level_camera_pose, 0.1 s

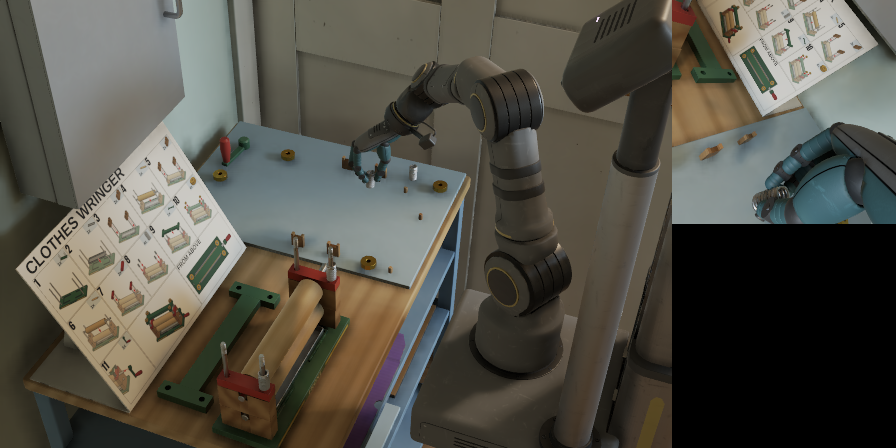R 52 1098 1419, 0 100 0, -100 0 4, 9, tips 13 27 105, 18 48 105, 4 49 106. Base. Camera 1249, -1 65 76, 100 1 0
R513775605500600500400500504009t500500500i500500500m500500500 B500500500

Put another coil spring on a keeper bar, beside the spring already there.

R504767589500600500400500506000t500508498i499497499m500497499
